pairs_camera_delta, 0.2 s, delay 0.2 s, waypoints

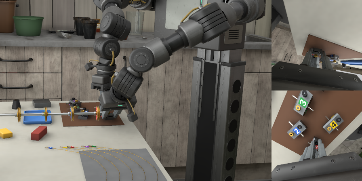R -106 59 1567, -4 97 23, 46 -18 87, 11. L -88 82 1528, -31 52 80, -92 5 -39, 30. Base. Camera 443, 4 -97 -22

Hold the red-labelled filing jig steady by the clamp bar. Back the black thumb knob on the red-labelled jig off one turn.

R: position x=+0 y=+1 z=+0 rotation rx=+1.9 ry=-50.4 rz=-11.9 grip=-11 | L: position x=+0 y=+0 z=+0 rotation rx=+0.0 ry=-0.9 rz=-0.7 grip=-29 | base forward=+0 left=+0 turn_left=+0.0
